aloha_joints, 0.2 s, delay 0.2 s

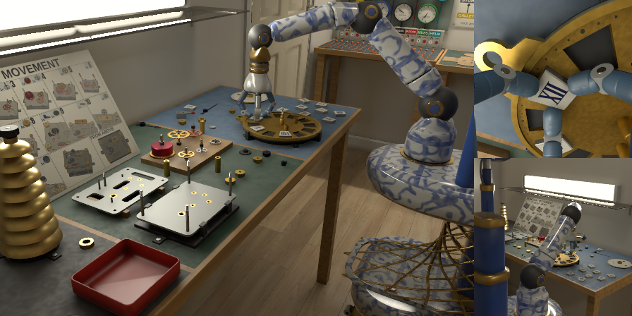R joints 2 42 45 75 -28 74 -137, 553 229 809, 0 3 -100, -100 2 0, 29, tips 0 -22 132, 20 11 133, -20 11 133. Torso joints 320. Base. Camera -20 1407 1269, 43 -80 -41, -87 -48 2
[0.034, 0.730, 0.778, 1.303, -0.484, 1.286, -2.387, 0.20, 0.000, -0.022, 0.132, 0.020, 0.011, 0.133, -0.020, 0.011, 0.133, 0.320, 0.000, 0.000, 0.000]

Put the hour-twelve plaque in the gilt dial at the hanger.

[0.034, 0.729, 0.778, 1.303, -0.484, 1.285, -2.387, 0.22, 0.000, -0.023, 0.132, 0.021, 0.012, 0.133, -0.021, 0.012, 0.133, 0.320, 0.000, 0.000, 0.000]
